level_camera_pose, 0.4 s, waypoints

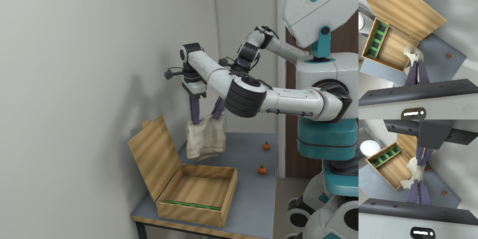R 93 347 946, -53 85 2, -27 -18 95, 7. L 13 348 924, -6 98 17, -27 -18 95, 6. Base. Camera 609, -5 34 94, 99 14 0
R523587486447585502473482595007 L503587481494598517473482595006 B500500500

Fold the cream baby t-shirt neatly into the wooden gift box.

R520587481445583498457473586007 L501587473488596524457473586007
